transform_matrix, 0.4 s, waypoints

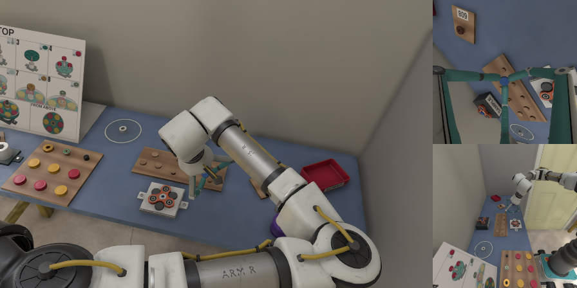R 540 -264 850, 43 -10 -90, -42 86 -29, 17, tips 0 -16 167, 12 7 167, -13 8 167. Base. Camera -38 -403 1573, 70 15 -70, 28 -96 8
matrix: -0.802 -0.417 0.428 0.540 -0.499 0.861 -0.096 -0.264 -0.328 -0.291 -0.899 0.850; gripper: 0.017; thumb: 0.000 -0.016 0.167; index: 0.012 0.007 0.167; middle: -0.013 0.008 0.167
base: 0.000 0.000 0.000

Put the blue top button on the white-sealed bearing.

matrix: -0.861 -0.479 0.170 0.471 -0.492 0.870 -0.041 -0.181 -0.128 -0.119 -0.985 0.831; gripper: 0.002; thumb: 0.000 -0.014 0.166; index: 0.010 0.005 0.166; middle: -0.010 0.005 0.165
